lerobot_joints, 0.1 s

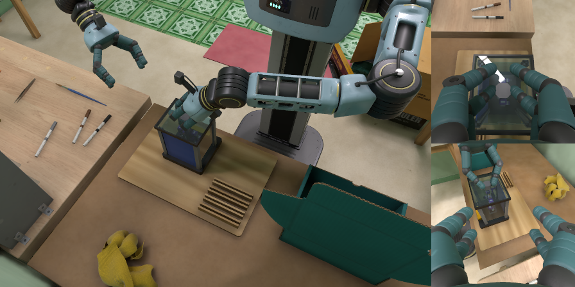R joints 81 93 -82 103 -40 65 -162, 451 -321 264, 28 76 -59, 94 -34 0, 80, tips 18 -48 131, 19 48 131, -19 48 131, -19 -48 131. L joints 84 13 -89 85 -80 50 -114, 462 -159 196, -1 -66 -75, -100 1 1, 16, tips 19 16 131, 19 -16 131, -19 -17 132, -19 17 131. Torso joints 694. Base. Camera 884 183 870, -47 -27 -84, -46 89 -3
{"right_j1.pos": 80.6, "right_j2.pos": 93.2, "right_j3.pos": -82.1, "right_j4.pos": 103.3, "right_j5.pos": -39.6, "right_j6.pos": 65.0, "right_j7.pos": -162.4, "right_grip.pos": 72, "right_thumb_x.pos": 18.3, "right_thumb_y.pos": -48.1, "right_thumb_z.pos": 131.4, "right_index_x.pos": 18.6, "right_index_y.pos": 48.0, "right_index_z.pos": 131.4, "right_middle_x.pos": -18.6, "right_middle_y.pos": 48.1, "right_middle_z.pos": 131.2, "right_ring_x.pos": -18.6, "right_ring_y.pos": -48.1, "right_ring_z.pos": 131.0, "left_j1.pos": 83.5, "left_j2.pos": 12.7, "left_j3.pos": -89.1, "left_j4.pos": 84.8, "left_j5.pos": -80.2, "left_j6.pos": 50.3, "left_j7.pos": -114.3, "left_grip.pos": 14, "left_thumb_x.pos": 18.6, "left_thumb_y.pos": 16.3, "left_thumb_z.pos": 131.3, "left_index_x.pos": 18.6, "left_index_y.pos": -16.0, "left_index_z.pos": 131.0, "left_middle_x.pos": -18.6, "left_middle_y.pos": -16.6, "left_middle_z.pos": 131.6, "left_ring_x.pos": -18.6, "left_ring_y.pos": 17.0, "left_ring_z.pos": 131.4, "t1.pos": 693.9, "forward.pos": 0.0, "left.pos": 0.0, "turn_left.pos": 0.0}

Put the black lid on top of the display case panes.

{"right_j1.pos": 80.6, "right_j2.pos": 93.2, "right_j3.pos": -82.1, "right_j4.pos": 103.3, "right_j5.pos": -39.6, "right_j6.pos": 65.0, "right_j7.pos": -162.4, "right_grip.pos": 72, "right_thumb_x.pos": 18.3, "right_thumb_y.pos": -48.2, "right_thumb_z.pos": 131.4, "right_index_x.pos": 18.6, "right_index_y.pos": 48.3, "right_index_z.pos": 131.4, "right_middle_x.pos": -18.6, "right_middle_y.pos": 48.4, "right_middle_z.pos": 131.2, "right_ring_x.pos": -18.6, "right_ring_y.pos": -48.4, "right_ring_z.pos": 131.0, "left_j1.pos": 83.4, "left_j2.pos": 12.8, "left_j3.pos": -89.4, "left_j4.pos": 85.1, "left_j5.pos": -80.7, "left_j6.pos": 49.8, "left_j7.pos": -114.1, "left_grip.pos": 15, "left_thumb_x.pos": 18.6, "left_thumb_y.pos": 16.0, "left_thumb_z.pos": 131.0, "left_index_x.pos": 18.6, "left_index_y.pos": -15.9, "left_index_z.pos": 130.8, "left_middle_x.pos": -18.6, "left_middle_y.pos": -5.9, "left_middle_z.pos": 128.3, "left_ring_x.pos": -18.6, "left_ring_y.pos": 5.9, "left_ring_z.pos": 127.4, "t1.pos": 694.0, "forward.pos": 0.1, "left.pos": 0.0, "turn_left.pos": 0.0}
